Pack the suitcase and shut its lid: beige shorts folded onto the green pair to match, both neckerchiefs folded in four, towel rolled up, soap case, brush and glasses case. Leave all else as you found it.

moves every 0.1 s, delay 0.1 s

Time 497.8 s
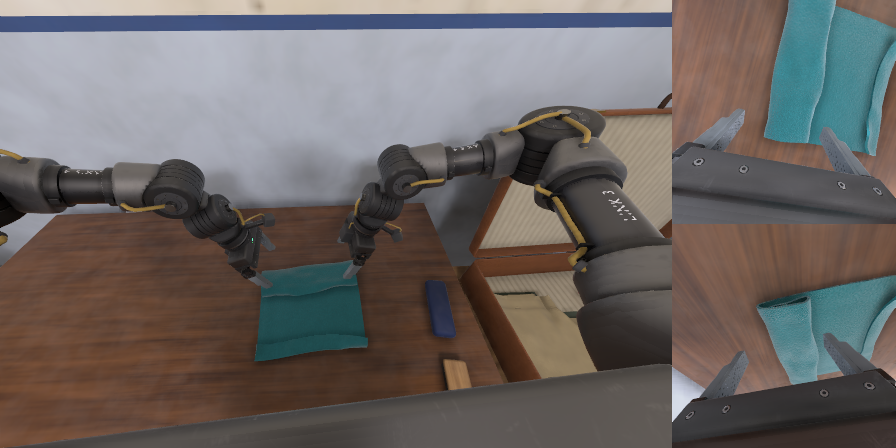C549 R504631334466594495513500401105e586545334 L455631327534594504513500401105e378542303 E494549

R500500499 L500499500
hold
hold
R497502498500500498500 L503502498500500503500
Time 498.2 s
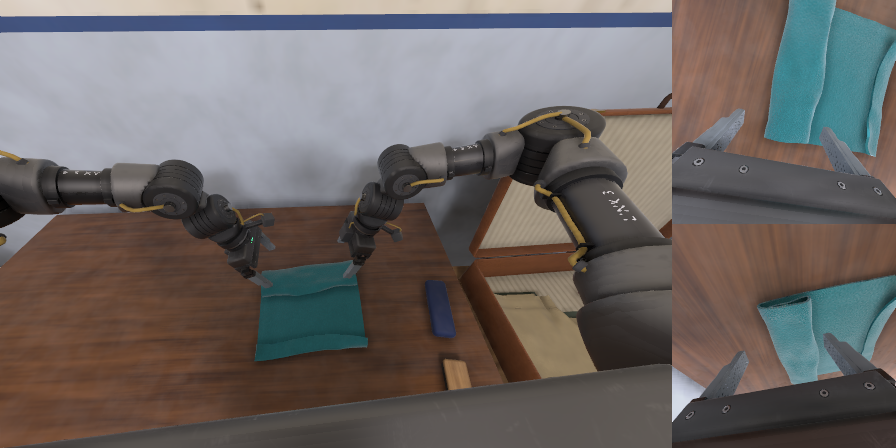C549 R504631334466594495513500401105e586545334 L455630327534594504513500401105e378542303 E494549

R492503495501500495503 L506504495500499506500e516493511
R488507493502499491500 L509507493500499509500
R487510492503498488505 L509510492499498512504
R488512492503498487500 L509512493499498513500
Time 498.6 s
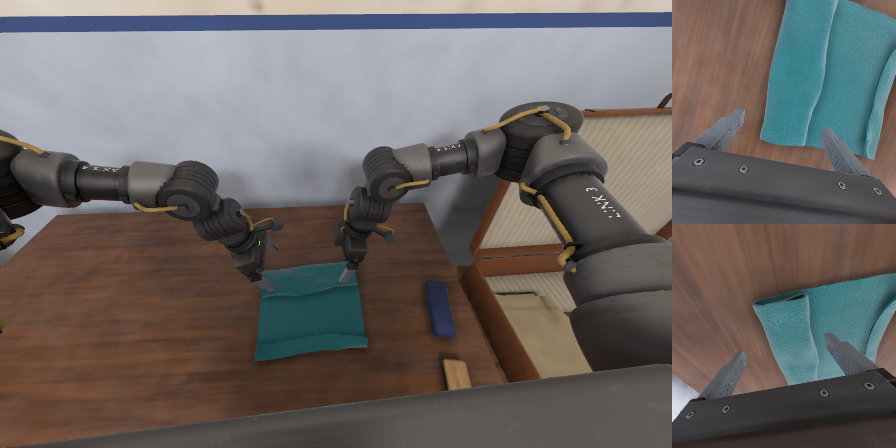C549 R501633332475597497514500401110e578544335 L457632325525597504514501401105e384540307 E494549

R489513493503499488500 L508513494499498513505
R491515494502499490500e459499500 L508515495499499511500
R494517494501499492500 L507517496499499508500
R496519496501499494500 L505520497499499505500
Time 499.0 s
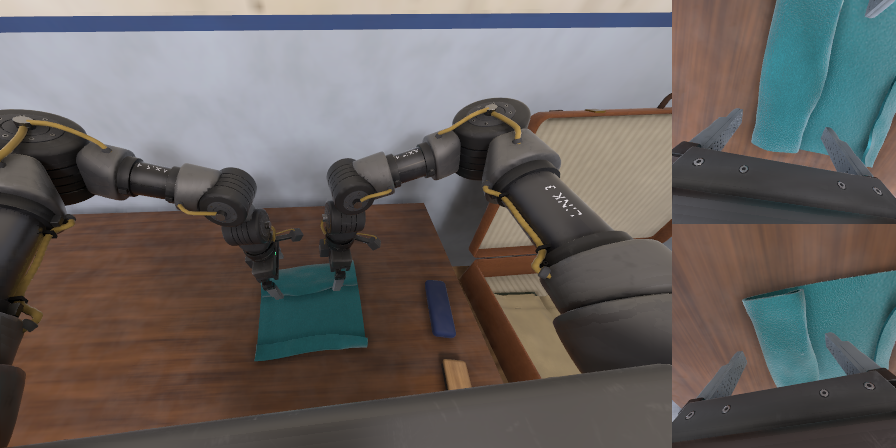C549 R497639329490600500516501401110e560544336 L461638323509600503516502401110e399540315 E494549

R497520498 L503520498500500503500
R499517500 L501517500500500502500
R500512501 L500512501
R500506502 L500506502
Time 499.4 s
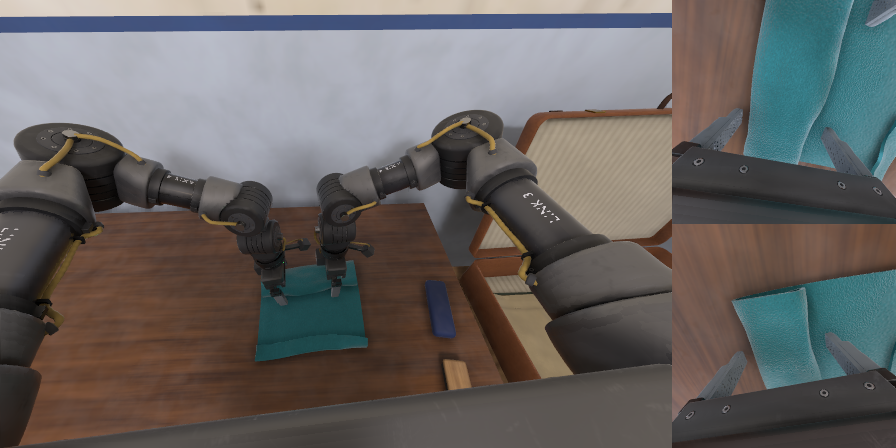C549 R496646328494600500517501401110e554548336 L462646323505600502516502401110e406546317 E494549

R500502504 L500502504
R499500507 L499500507
R499500509 L499500508
R499500509500500499500 L499500509
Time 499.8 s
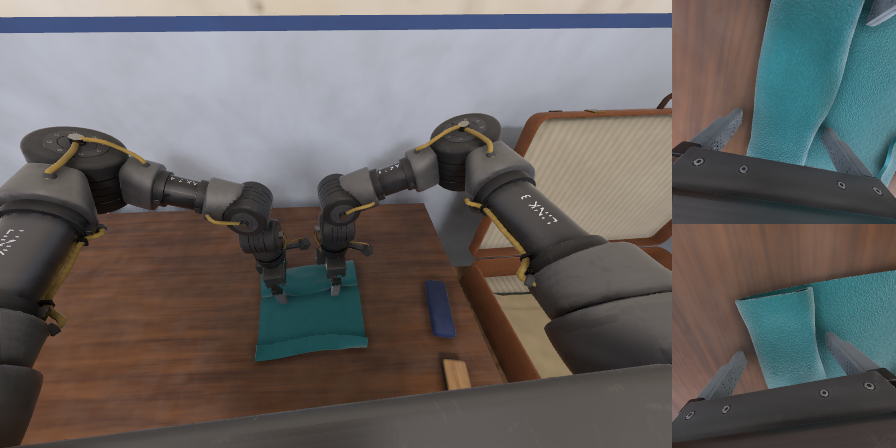C549 R496647331494600500517501401110e554550336 L462647325505600502516502401110e406547318 E494549

R499500509 L499500510
R499500509 L499499510
R499500509500500500496 L499499509500500500496e501497500
R500500509e500498500 L500500509e501497501
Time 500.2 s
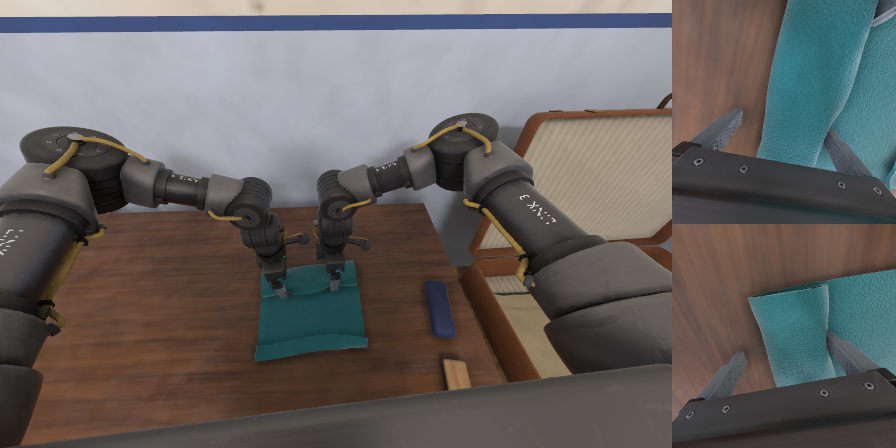C549 R496647334495600500517501401110e553549336 L461647329505600502516502401110e406547318 E494549

R500499510501501500493 L500500510500501500493e503497501
R499498510 L499499510
R499502508 L498501508500500500497
R499500509500500501497 L499500509
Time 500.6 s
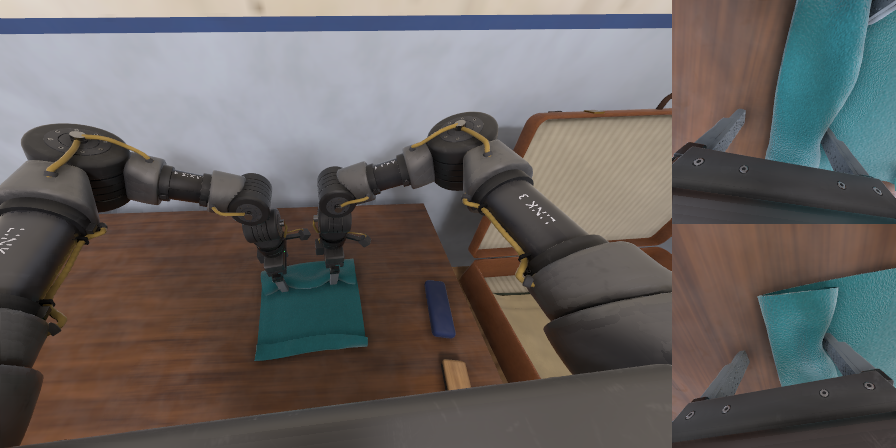C549 R495647338495600501516502401103e552549336 L461647332505600502516501401100e407546318 E494549

R499500509500500500494 L500500510500500500497
R499500509500501500500 L500500510
R499500509 L499500509501501500497
R499499509 L499500509
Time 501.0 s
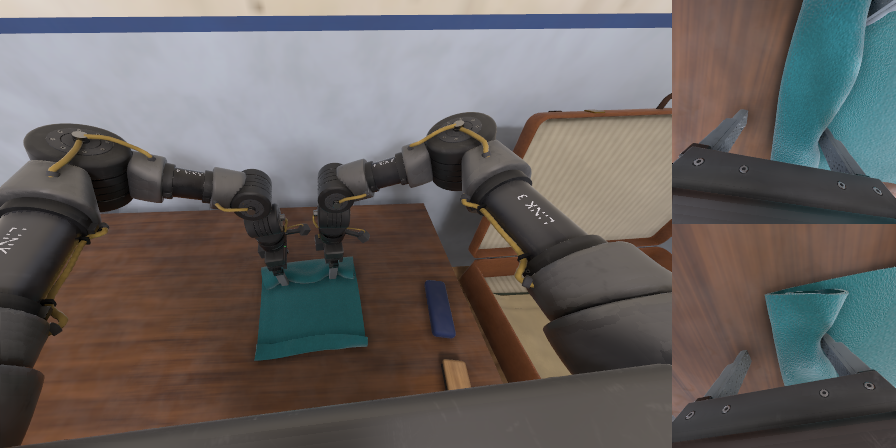C549 R495647342495600501515502401097e552549335 L460647336505600502516501401094e407546318 E494549

R499500509500500500495 L499500510500500500497
R499500509 L500500510500500500500
R500500509 L499500509
R500500507 L499500507
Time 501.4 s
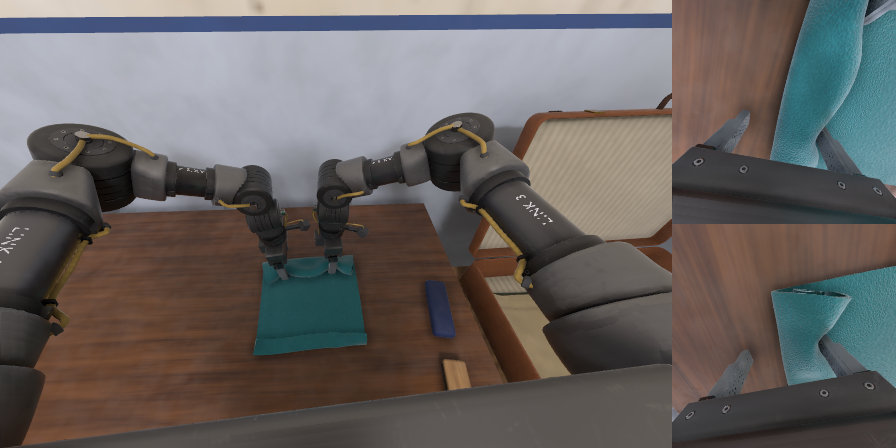C549 R494647345495600501515501401092e551549335 L460647340505600503515502401091e408546318 E494549

R499500505 L499500506
R499500503
R500500501500500500497
hold
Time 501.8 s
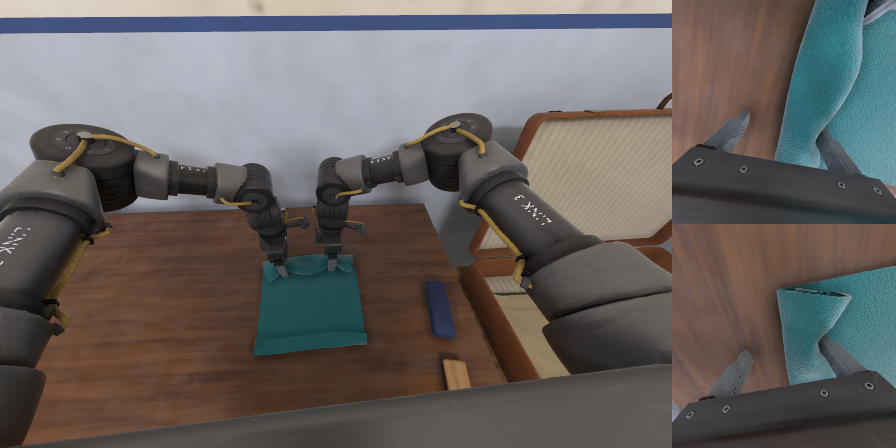C549 R494647347495600501515501401092e551549335 L460647342505600503515502401091e409546319 E494549

hold
L500499500
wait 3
R501499496 L501500496
R501499492500500500503 L501499491
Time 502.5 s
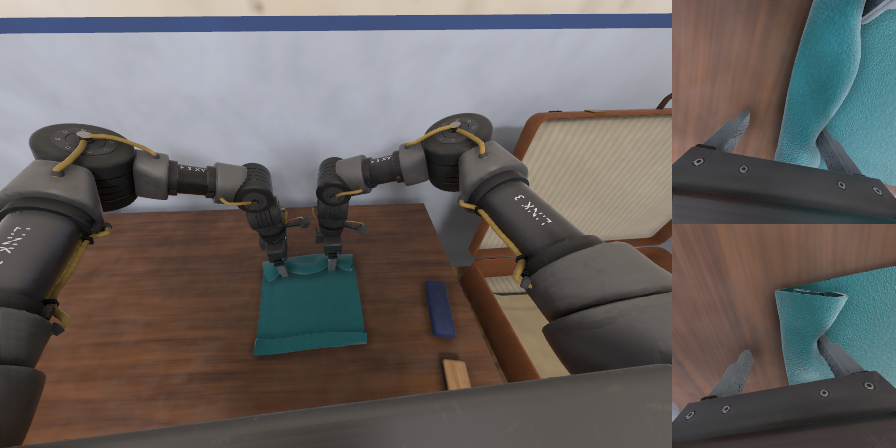C549 R494647347495600501515501401089e551549335 L460647342505600503515502401091e409546319 E494549

R501497488 L501497487
R502494487 L500494487
R502489489 L500490489499501500500
R503484492498500499491 L499485492498501500492
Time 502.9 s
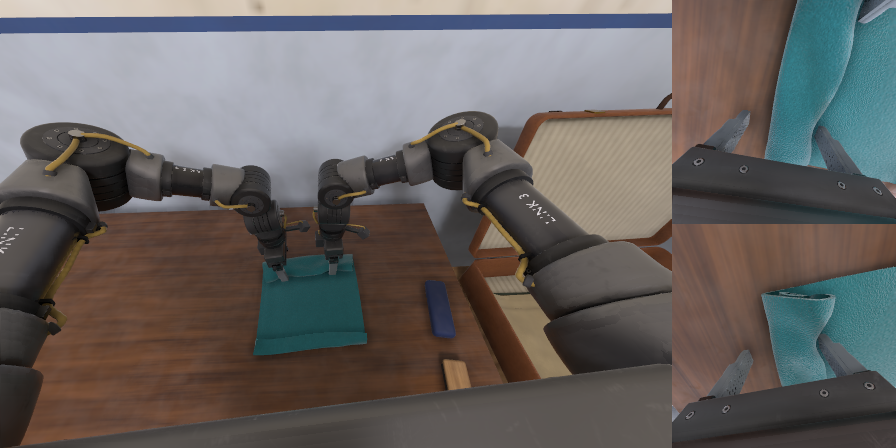C549 R495646343495600501515502401092e552549335 L460646337505600503515502401091e407546318 E494549

R503482495496500499500 L498482494496500501500
R504481497495500498473 L497481495494500501474
R505483499493500497500 L496482498492500501500e501484499
R505485502492500497470 L494484502491500500477
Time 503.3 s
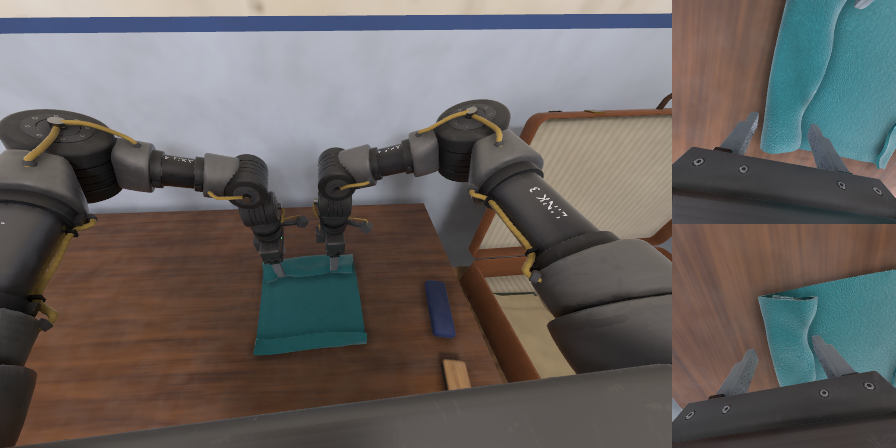C549 R496638341497600496515496401069e554544336 L459639335504600497514496401065e406541318 E494549

R503490508491500497500 L494490506491500501500
R502495511492500497488 L496496510492500501488
R500501512495500497500 L498502511494500501500
R500504510497500498500 L499504510496500501500
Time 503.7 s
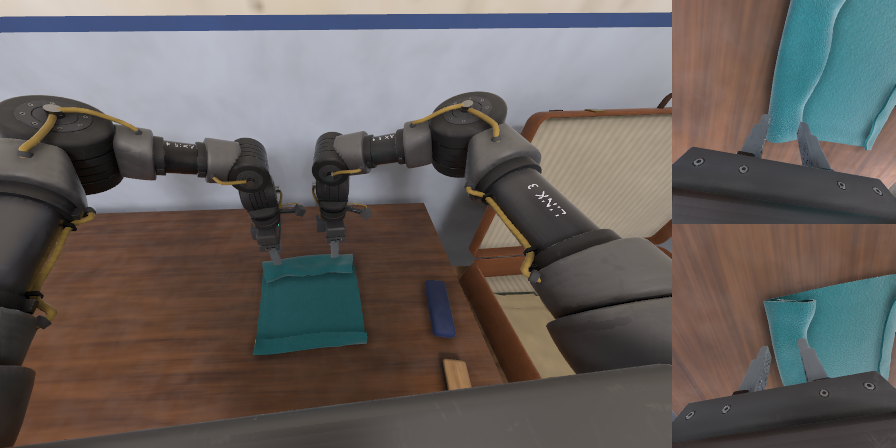C549 R498634344501599484515484402039e550542335 L457635338504599485514485402039e409537318 E494549

L499503505
hold
R501500500
hold
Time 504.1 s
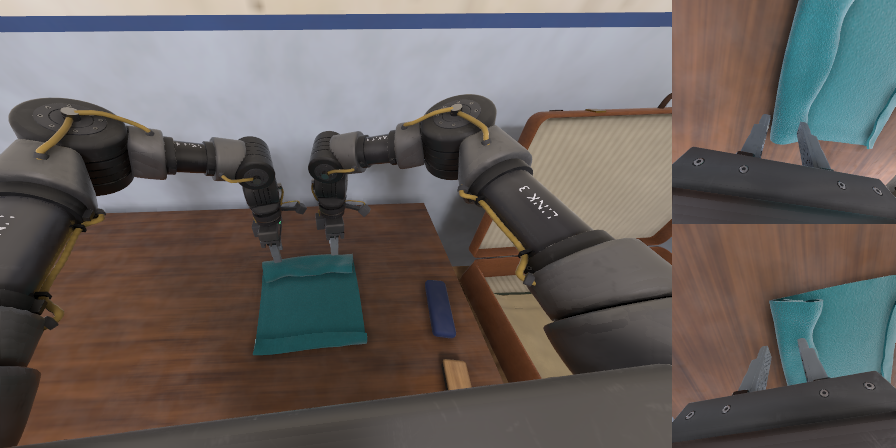C549 R497635346502598482514482403039e547542334 L457636340503598482514482403039e412538319 E494549

hold
hold
R500503499 L500503500
R500506497500500499503e497500500 L500506499500501500503
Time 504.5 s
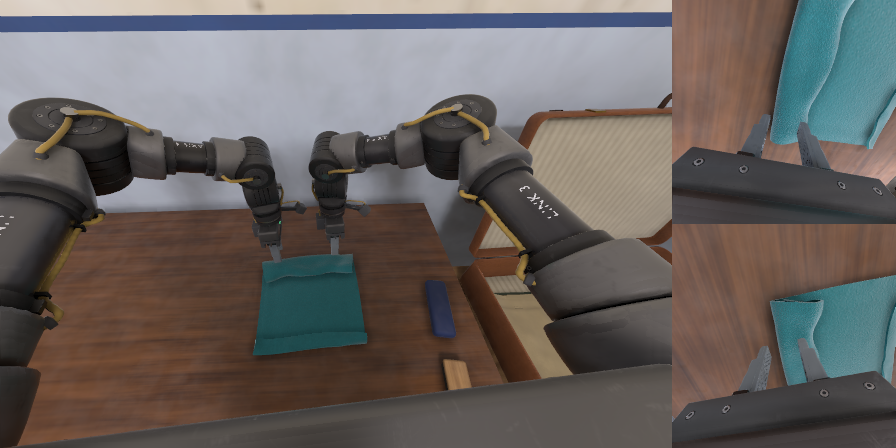C549 R498636346502598482514482403039e547542334 L457636340503598483515482403039e412538319 E494549

R500510496499501499500 L500510498
R500512497 L500512498499501500500
R501514497499501500500 L500514498
R501514499 L501514499499501500500
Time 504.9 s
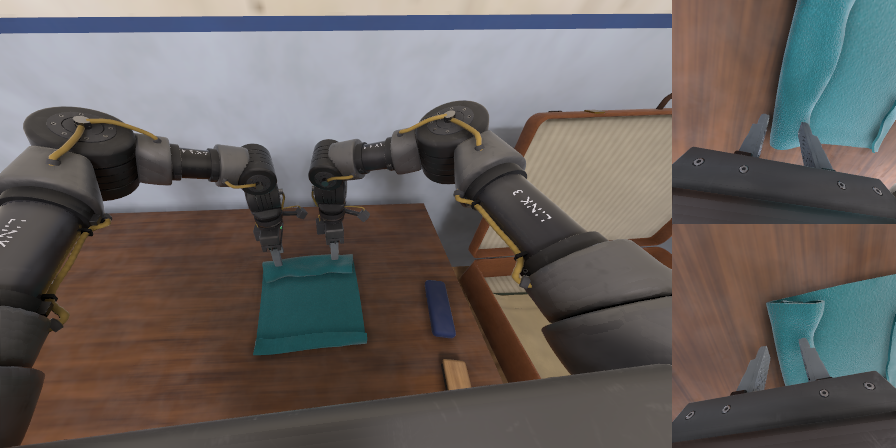C549 R498640345503598481513481403042e546545334 L457640339503598482513482403042e412541319 E494549

R500514499 L500514500
R500514499 L500514500
R500511500 L500512500
R500508500500500500492 L500509500500500500492
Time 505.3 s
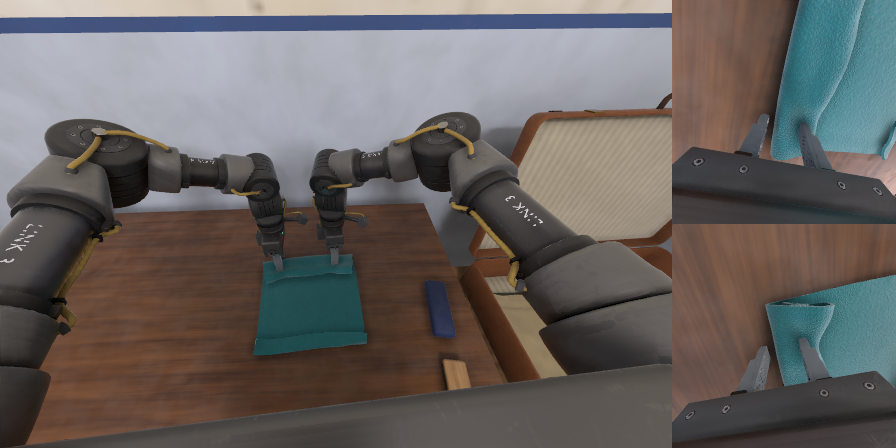C549 R498646344503598481513481403042e546549334 L457646339502598481513481403042e413545320 E494549

R500504498502500500500 L500504498502500500500
R501501496504500501485 L501501496504500501485
R501499496506500501500 L501499494506500501500
R500499496506500501494 L501499496506500501493
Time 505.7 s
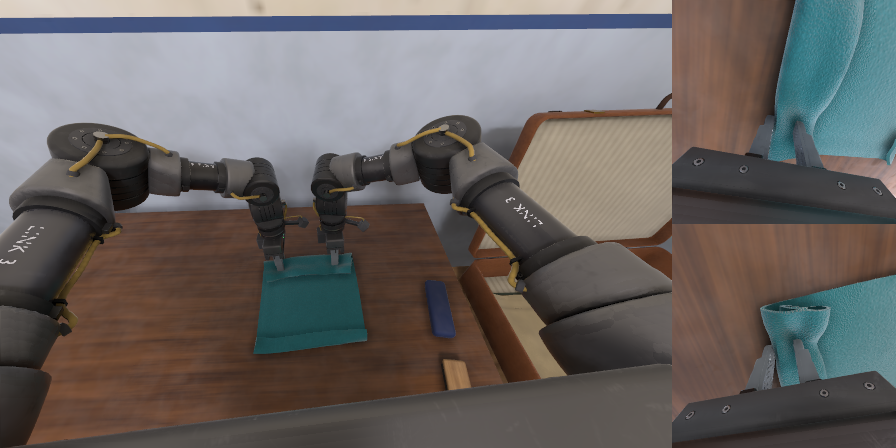C549 R498647344502599484513484402027e547550335 L457647338502599484513484402027e413547320 E494549

R500500496506500501500 L500500496506500500500
R500500496505500501494 L500501496506500500494
R500500496505500501500 L500501495506500500500
R500500496506500501494 L500501495505500501493
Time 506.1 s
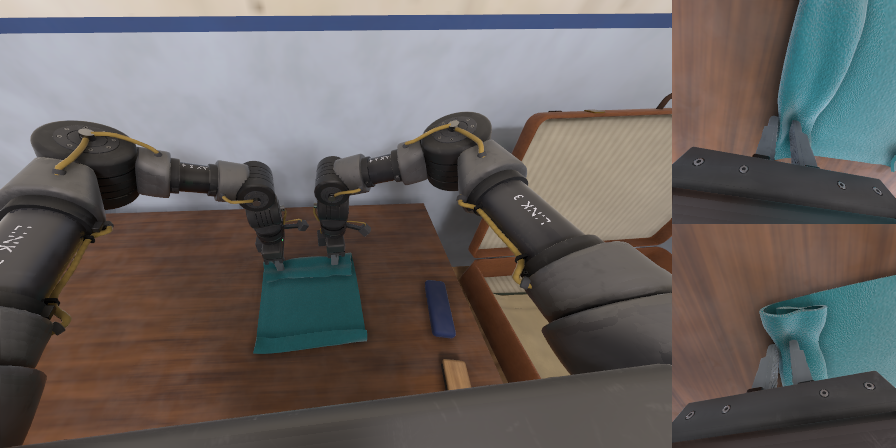C549 R498647342501600492513492401017e550549335 L457646337501600493513493401018e410546319 E494549

R500500497506500501500 L500501496505500501500
R501501497505500500495 L500502497505500501495
R501501498505500500500 L500502497505500501500
R500502498505500500500 L500502498505500501495e500497500
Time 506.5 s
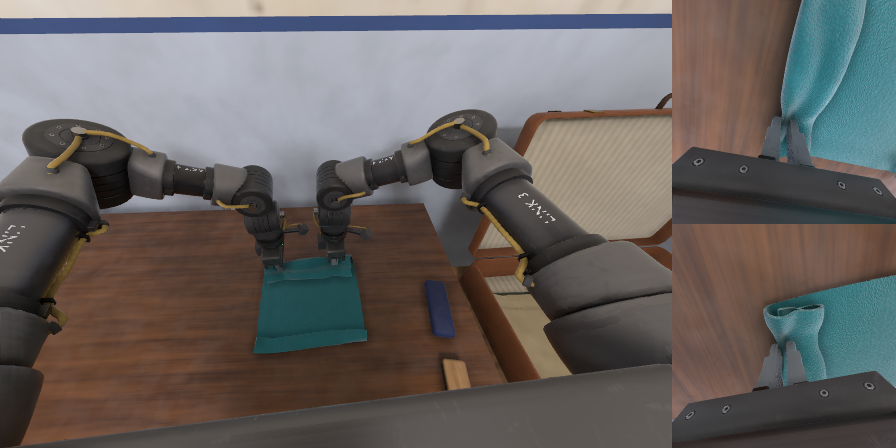C549 R498646341500600501513501401009e551548336 L457646336500600501513501401010e408545319 E494549

R500502499505500501500 L499502498505500500495
R501502499505500501500 L499503499505500500500
R501501500504500501500 L499502500504500501500
R500501501 L499502501
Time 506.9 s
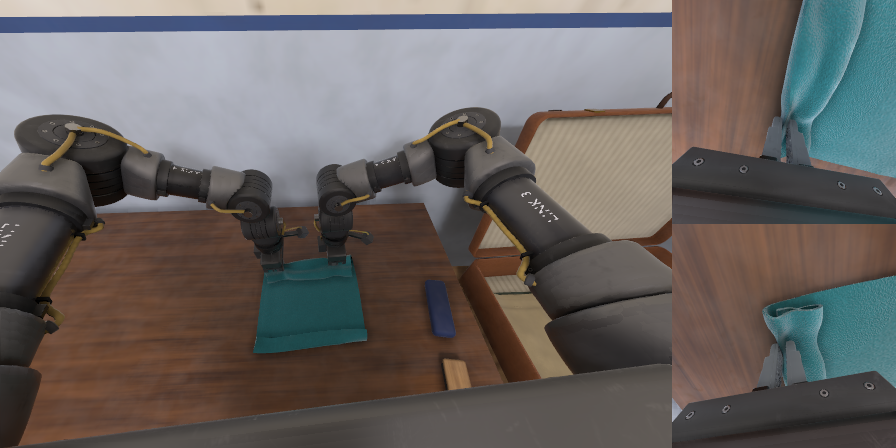C549 R498645341499600508513508401009e552547336 L457645335499600508512508401008e408543318 E494549

R500501502501500500500 L499501502501500500500
R500500502 L499501502501499500500
R500500502501500499500
hold
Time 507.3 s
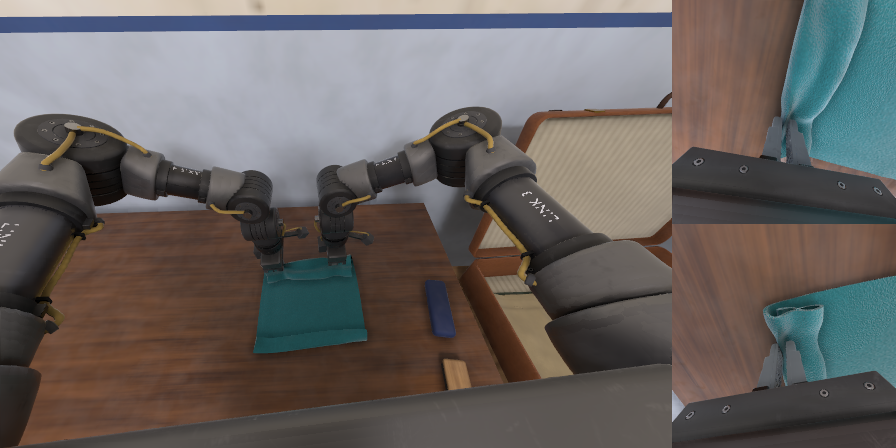C549 R498645341498600509513509401008e553547336 L457645336499600510513510401008e408543318 E494549

hold
hold
R500499504501500500500 L499499504502500500500
R500496508502500501500 L499496509503500501500
R499492513504500501500e501490500 L498492513504500501500
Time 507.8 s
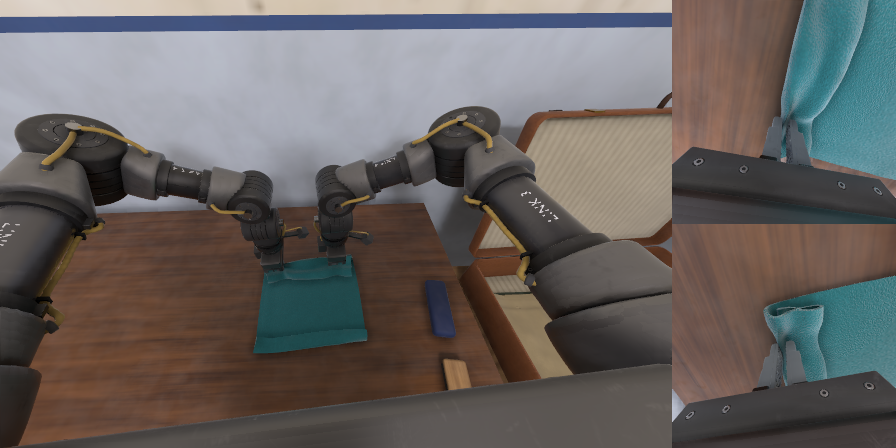C549 R498645341499599510513510401008e552547336 L457645336499599510513510401008e408543318 E494549

R499489515505500501500 L499490516505500501500
R498488515507500501500 L498488516508500500500
R498488514509500502500 L498488513510501500500
R498486513512500503500 L498486512512501499500
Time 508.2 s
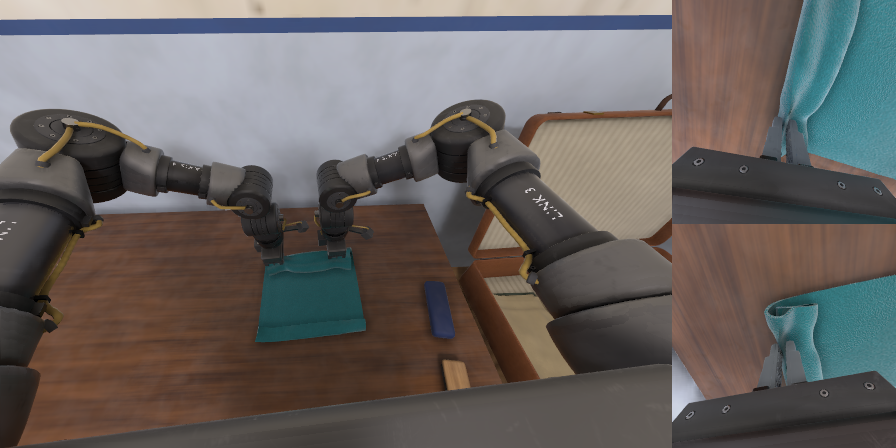C549 R497642347497599517513517402008e552544335 L457642341498599517513517402008e408541318 E494549

R499486512513499504500 L500486512513501499500
R500487510513499504500 L500487511514500499500
R500489509514499504500 L499489509515500500500
R500493505514499504500 L499493505514501500500
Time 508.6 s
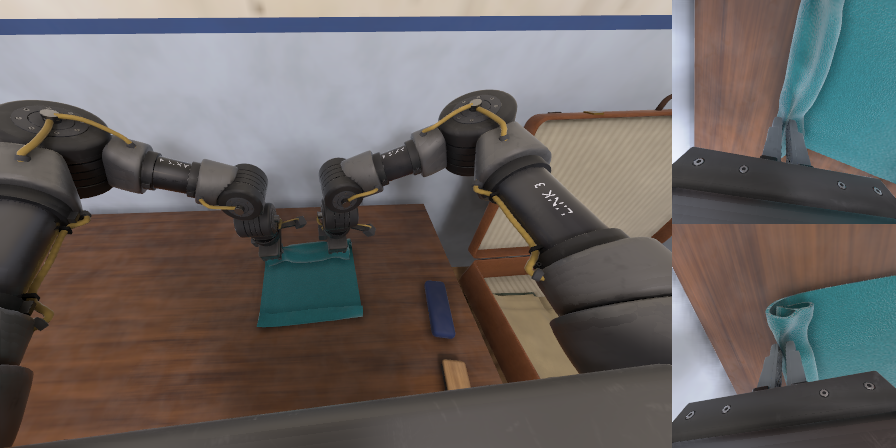C549 R497637352492594533513534407008e555541335 L456637346499594534512534407007e406538317 E494549

R499496502514499504500 L499496502514501500500e504501501
R500498499514500503500e492500499 L500498499514501500500e508502502
R501498496514500503500 L500498496515501500500
R501498492514499503500 L501497493515501501500
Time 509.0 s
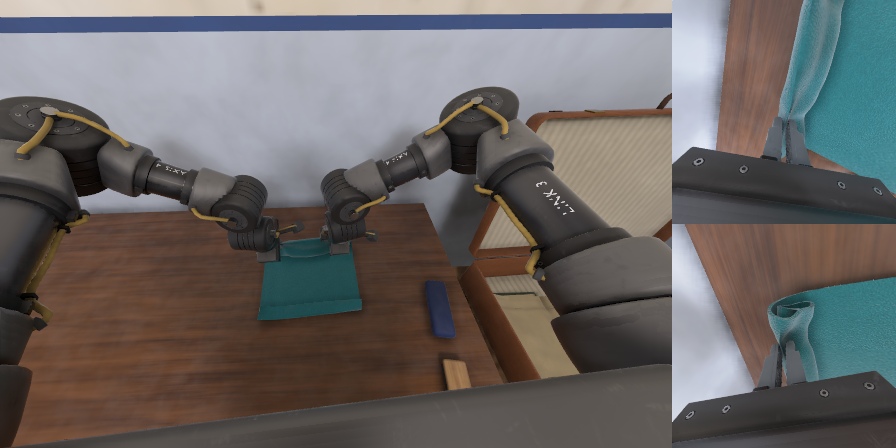C549 R497634353487585550511552415008e554540335 L456634348499586552511551415007e407537317 E494549

R501498489513499502500 L501498490514501501500
R501498490511499502500e473499495 L501498490511500501500
R501499492508500502500e474498495 L501498491508500500500
R500499495505500501500e483498496 L500499495505500500500
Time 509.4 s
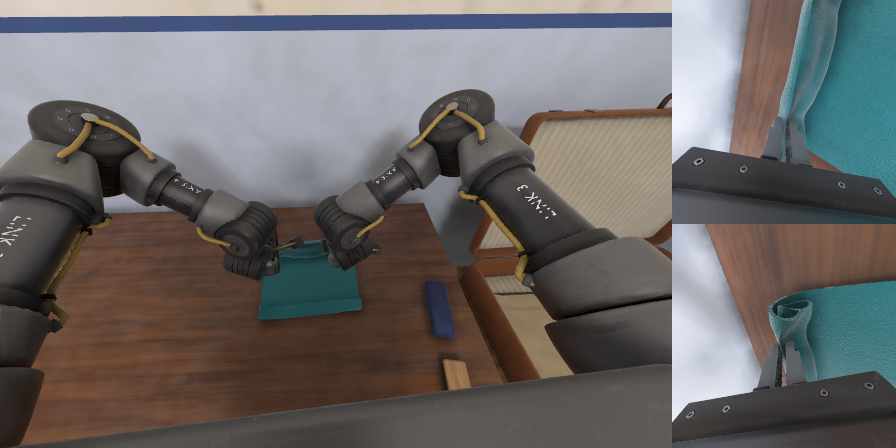C549 R497633350483575564510566426008e546540334 L456633344500575566509566426007e415540320 E494549

Re492499498 L500499499
hold
hold
hold
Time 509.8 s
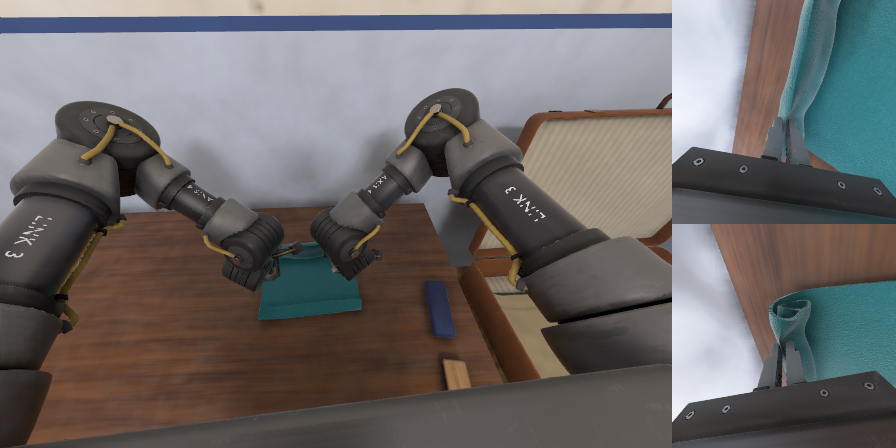C549 R497633348482572567509569429008e541540333 L457633343500572570510569428007e419540321 E494549

hold
hold
R500502502501500500500 L500502502501500500500
R500503505502500500500 L500504505503501500500
R500506506504499501500 L499506506504501500500
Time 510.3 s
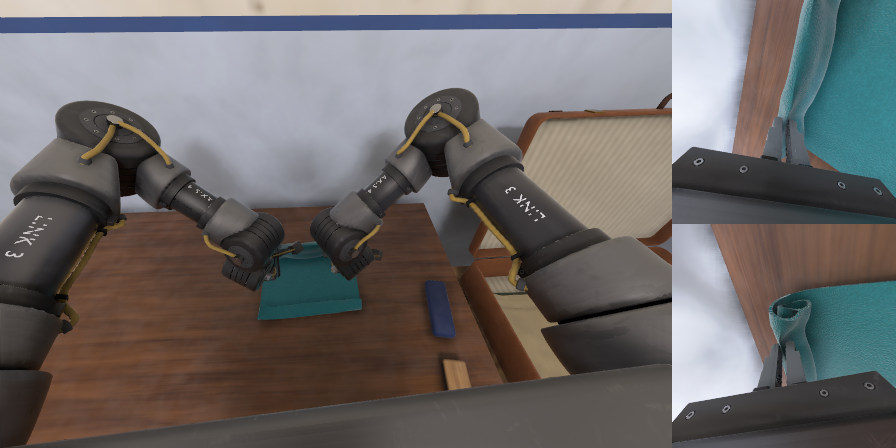C549 R497633349482571568510570429008e541541333 L457633343500572570509569429007e419541321 E494549

R500507506505499502500 L499507506505501500500
R500508504505499502500 L499508505505500500500
R499507502505500501500 L500508502505500500500
R500509498504500501500 L500508498504500500500e519509504
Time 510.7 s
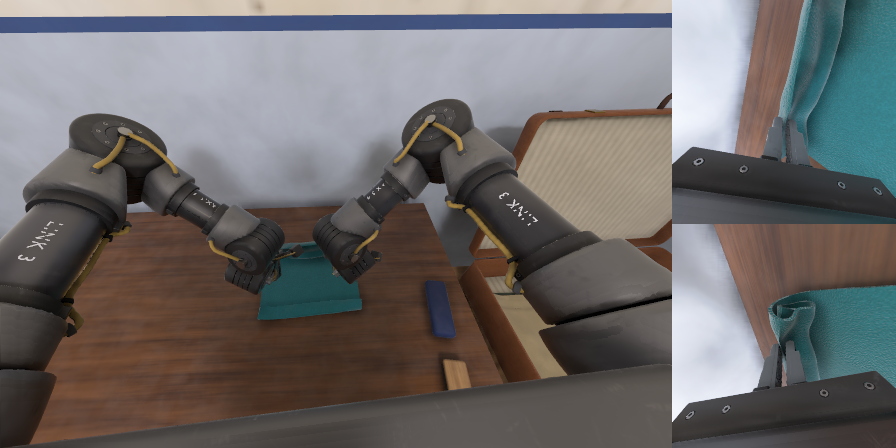C549 R497635351480567571509574433008e541544333 L456636345501568574509573433007e419545321 E494549

R501509496 L500508495503501500500e524505503
R501506493 L501506493e525501502
R501503491499500499500 L501503492499499501500e524498502
R501500490498501499500e487495496 L501500490498499501500e523495501
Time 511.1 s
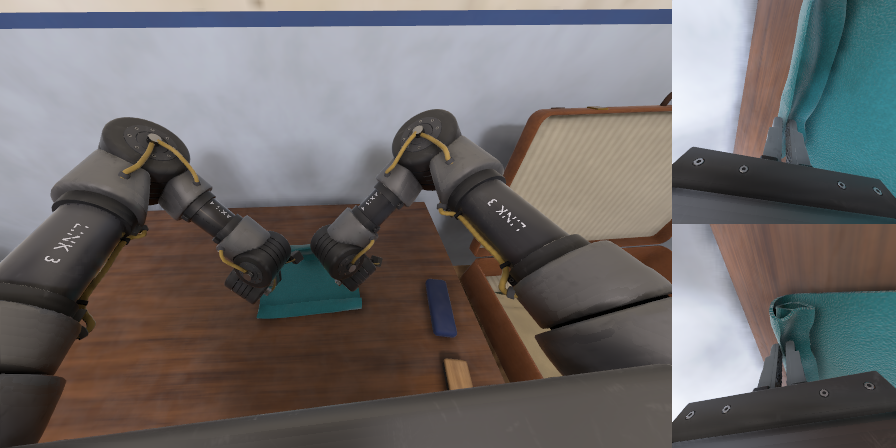C549 R497637349479565574508576436008e538548332 L457637344501565576508576435007e427546322 E494549

R502502488498501499500e485494495 L500502488497499500500e522495500
R501501488497501499500e486492495 L501501489497500500500e518494501
R501502488497500499500e489494495 L501502489497499500500e517495500
R501503489496501499500e493495497 L501503489496499500500e514495500
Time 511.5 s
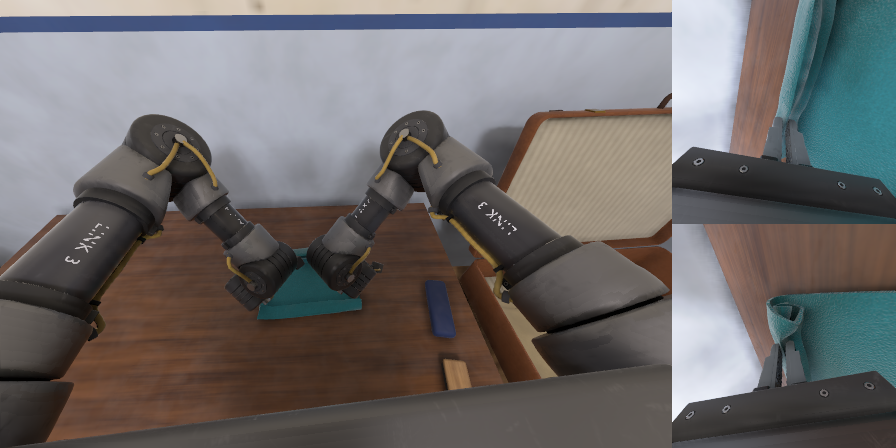C549 R498639345481567572509574433008e532547331 L457639340500567574509574433007e435545322 E494549

R501504490496501499500e496498498 L501504489496500500500e513494500
R501505490496500499500 L501505490497500500500e513497499
R501505490 L501505491497500500500e513498500
R501505492498500500500 L501505492
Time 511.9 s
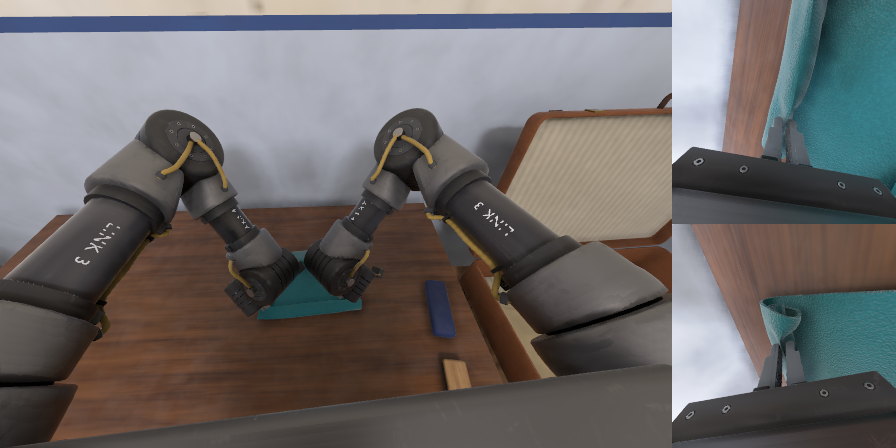C549 R498640341482571568509570429008e530546330 L457640335500570571509571430007e441543322 E494549

R500504494 L500504494498500500500
hold
R500501499499500499500
hold
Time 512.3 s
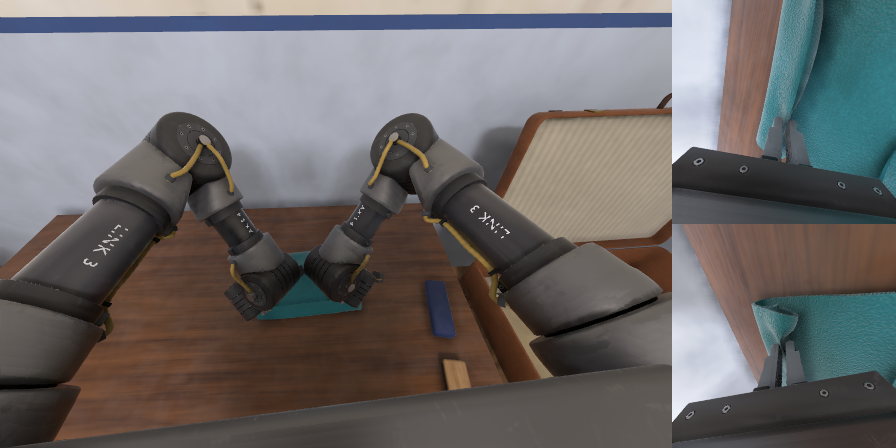C549 R498642338482572567509569428008e529547329 L457642333500572569509569428007e443544322 E494549

R501500500500500500500
hold
hold
hold
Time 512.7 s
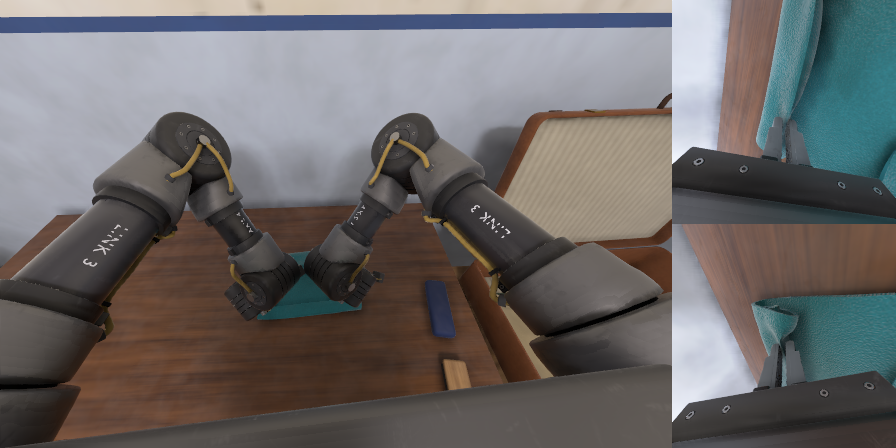C549 R498642338482572567510569428008e529547330 L457642333500572569509569428007e443544322 E494549

hold
R500500502 L500500501
R500500504 L500500503
R499500506 L500500506501500500500
R499501507501500500500 L499501507
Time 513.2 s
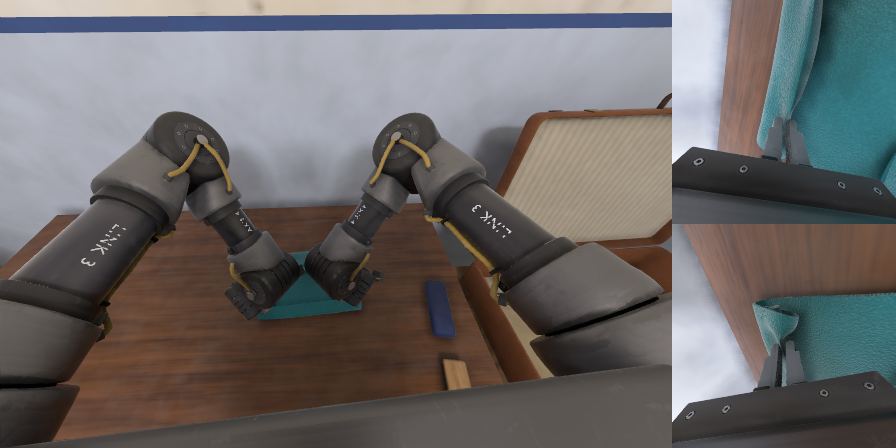C549 R498642339482572567510569428008e530547330 L457642334500572569509569428007e441544322 E494549

R499501508 L499501508
R500501509501500500500 L499501509501500500500
R499500509 L500501508
R500501508501500500500 L500501508e484503501
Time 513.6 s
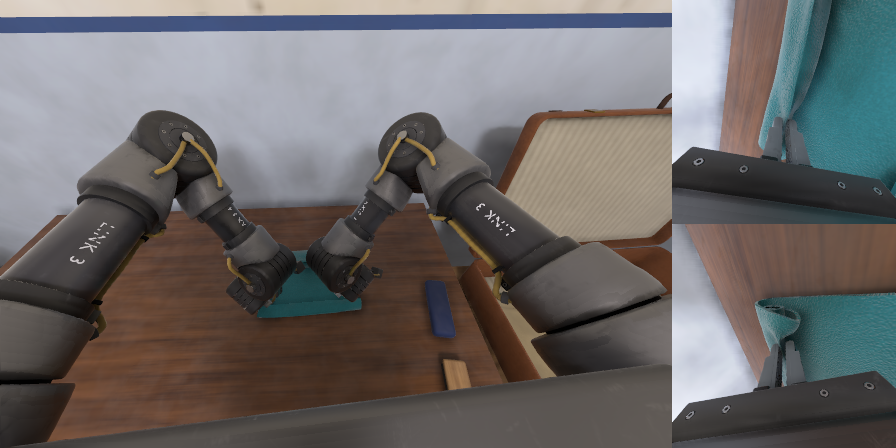C549 R498643342482571568510570429008e533548331 L457643337500571570509570429007e437544322 E494549

R500501506 L500500507e481505501
R499501505 L499500505500500500500e483507501
L499500502e490504501
Le495502500
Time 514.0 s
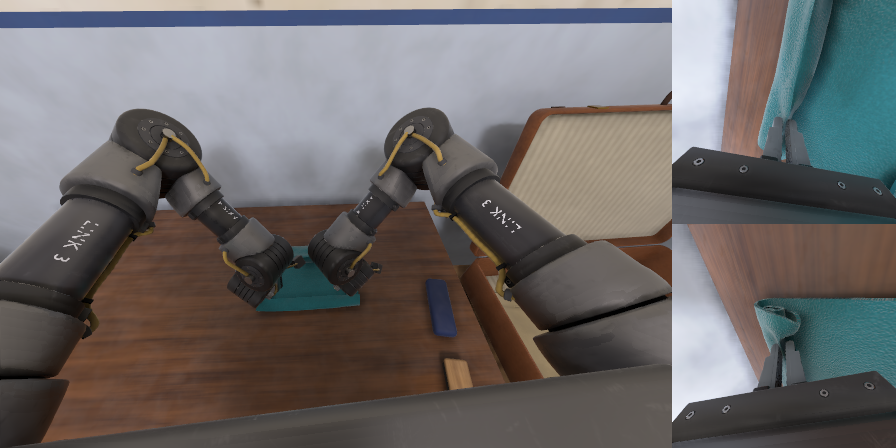C549 R498641345483571568510570429008e535546332 L457641340500571571509571430007e431543322 E494549

hold
hold
hold
hold
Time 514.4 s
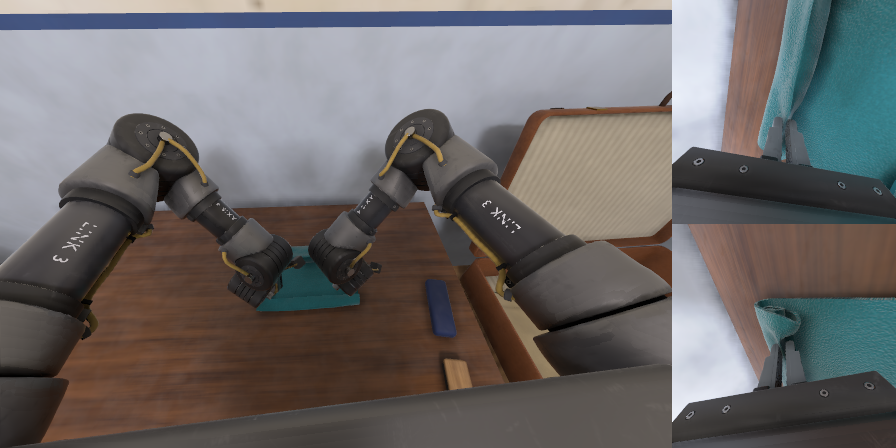C549 R497642345482571568510570430008e535547332 L457642340500571571509571430007e430545322 E494549

R501501499497500500503 L500501498497500500503e488500499
R501501497493500499511 L500502497493500500511e474499498
R501501497491500499500 L500502497491500499500e466499497
R500501496491500499503 L501501497491500499504e469501496
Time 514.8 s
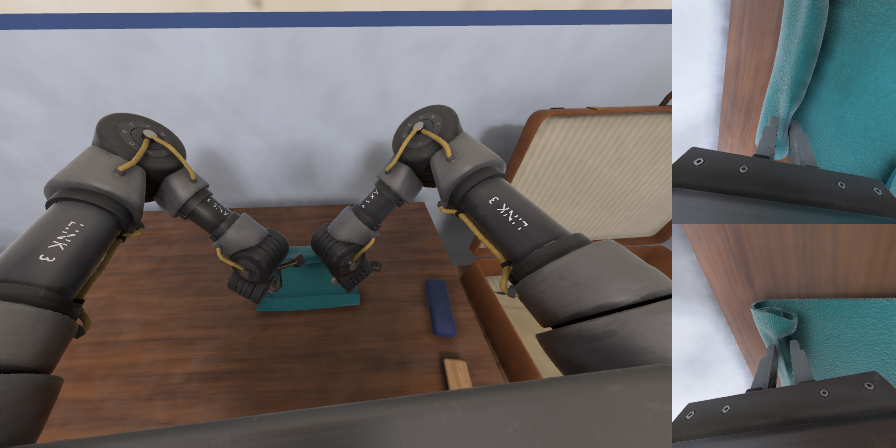C549 R498642345483575564510566426019e538546332 L457642339500575567509566426018e425544322 E494549

R500501496491500499500 L501500496491500499500
R500500495492500498504 L501500495491499499503e479502497
R500500495491500498500 L501500495491499499500e483500497
R500500495491500498503 L500501494491500499504e487497498
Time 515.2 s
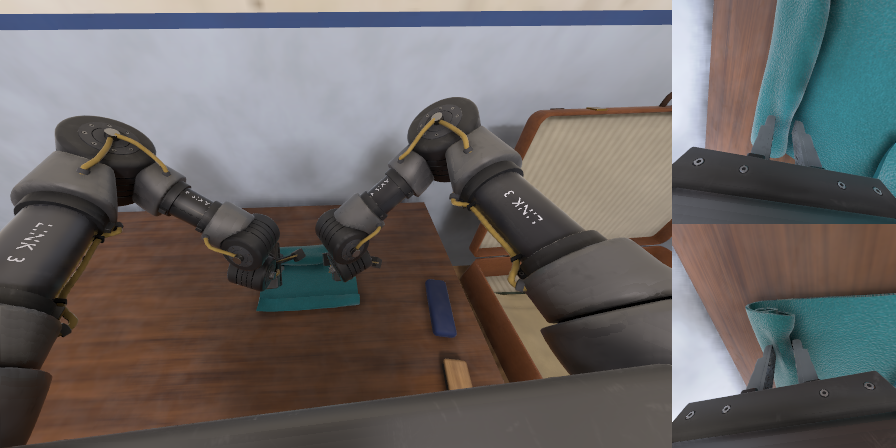C549 R498643343485582555511556418026e543544334 L457643338500582557511556418025e415545320 E494549

R501500495491501499500 L500500495491500499500
R501500494491501499504 L501500494491500500503
R501500494491501498500 L501499494491499500500
R500500493491500498504 L501499494491499500504
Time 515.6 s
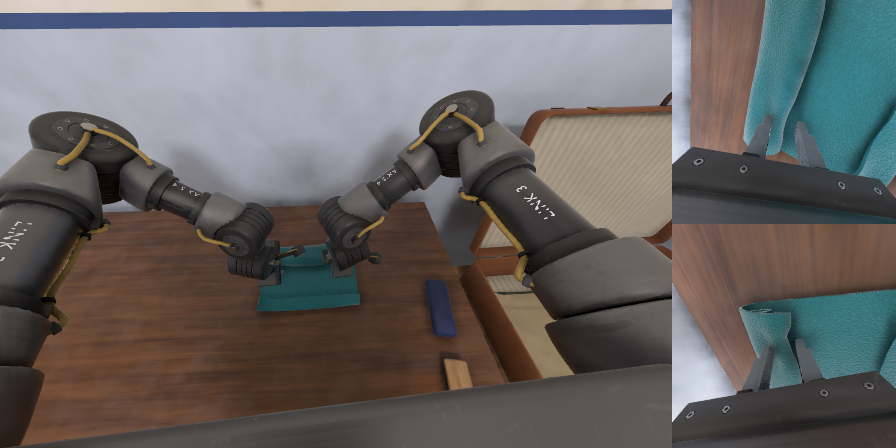C549 R498642341488589544511545412033e548541334 L457643335501589546511546412032e411543319 E494549

R500499493492500498500 L500499493491500500500
R501499493492500498500 L500499492492500500500
R501496494493500498500 L501496493493500500500
R500493494494500499500 L501493494494499500500
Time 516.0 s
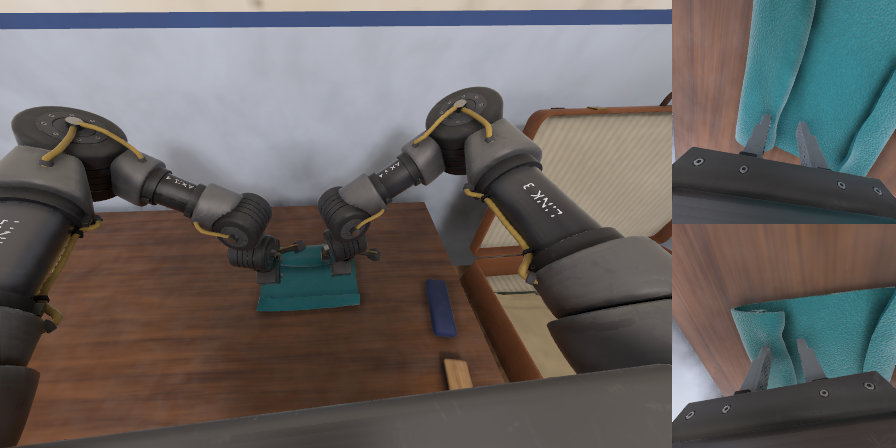C549 R499642338490594533512534407037e550540335 L458642332500594535512535407036e409541318 E494549

R501489492494501498500 L501489493493499500500
R501486490493501498500 L501486490492500500500
R501483489492500497500 L501483489492500500500
R501482489493500497500e502482498 L501483488493500501500
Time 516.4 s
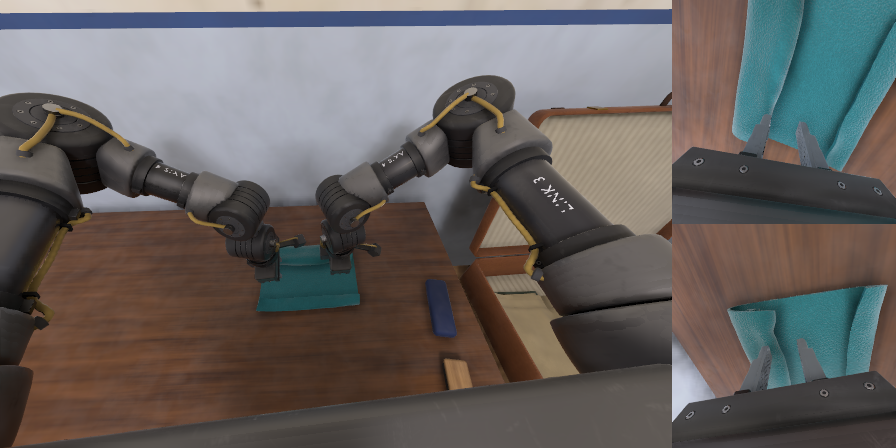C549 R499637335493597525512526404037e551537334 L458637329500597526512525404036e408537317 E494549

R501484488493500498500e499483497 L501484488493500501500
R501488486493500498500e500488498 L502488487493500500500
R502493485494500498500 L501493486494500500500
R502497484496500498500 L501497484495500501500
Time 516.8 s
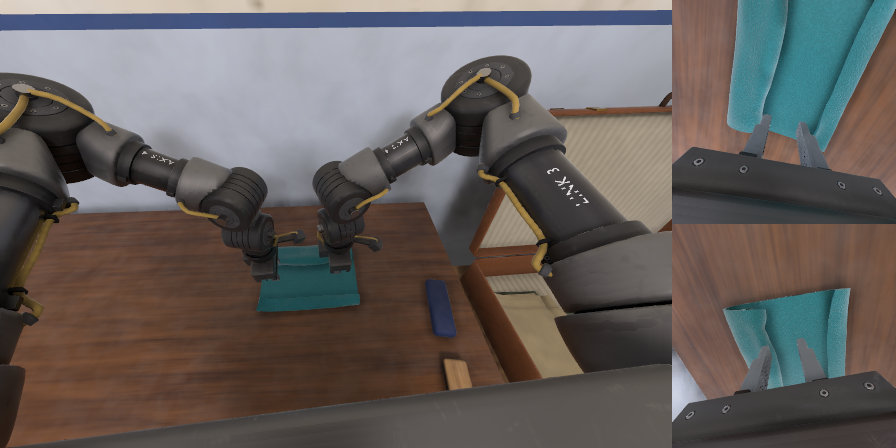C549 R499632330496599515513516402037e551531334 L459632324500599516513516402036e407531317 E494549

R501499483497500499500 L502499482496500501500
R502500481497500499500 L502499481497500501500
R502500483 L502500483
R501500487498500499500 L501500487498499500500
